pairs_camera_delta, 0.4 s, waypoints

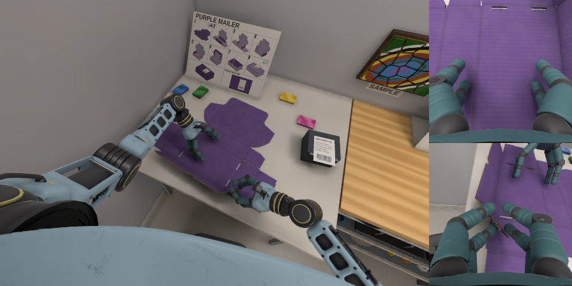R 77 152 633, -71 -12 69, 45 -83 32, 8, tips 19 -14 131, 19 10 130, -19 13 131, -19 -11 131. L -30 18 771, 54 69 48, -54 72 -44, 100, tips 19 58 131, 19 -58 131, -19 -58 131, -19 59 131. Base. Head 13 59. Camera 1514, 0 -52 -85

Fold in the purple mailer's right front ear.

R: position x=-65 y=-43 z=+16 rotation rx=-8.0 ry=-1.4 rz=+7.4 grip=+3 thumb thumb_x=+0 thumb_y=+0 thumb_z=+0 index index_x=+0 index_y=+4 index_z=+1 middle middle_x=+0 middle_y=+0 middle_z=+0 ring ring_x=+0 ring_y=-4 ring_z=+0 | L: position x=+0 y=+9 z=+9 rotation rx=-0.5 ry=+0.4 rz=-0.1 grip=+1 thumb thumb_x=+0 thumb_y=+0 thumb_z=+0 index index_x=+0 index_y=+0 index_z=+1 middle middle_x=+0 middle_y=+29 middle_z=+3 ring ring_x=+0 ring_y=-35 ring_z=+2 | base forward=+0 left=+0 turn_left=+0.0
